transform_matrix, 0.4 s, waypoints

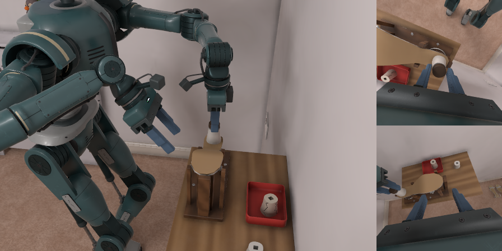R 417 -294 1086, 63 6 -77, 10 -100 0, 62. L 481 -90 1004, -1 1 -100, -23 97 1, 38. Base. Camera 627 -955 1594, -21 80 -56, 97 25 0
right matrix: 0.771 0.097 0.629 0.417 0.075 -0.995 0.062 -0.294 0.632 0.000 -0.775 1.086; gripper: 0.062
left matrix: -0.972 -0.233 -0.007 0.481 -0.233 0.972 0.007 -0.090 0.006 0.008 -1.000 1.004; gripper: 0.038
base: 0.000 0.000 0.000

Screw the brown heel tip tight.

left matrix: -0.349 -0.937 -0.006 0.481 -0.937 0.349 0.007 -0.090 -0.005 0.008 -1.000 1.005
